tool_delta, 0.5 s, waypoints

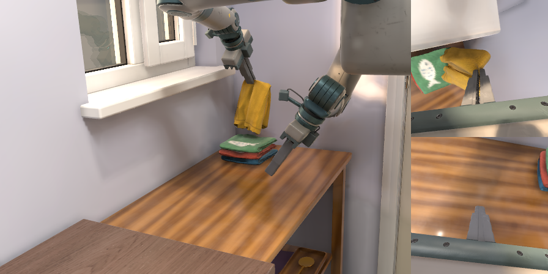R 154 430 1175, -49 83 27, 49 0 87, 0. L 137 240 1546, 32 76 57, 43 -65 62, 4. Base. Camera 1285, -1 27 96, 100 5 0

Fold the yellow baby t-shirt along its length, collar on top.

R500500500500500500500 L504519524492501492502 B500500500
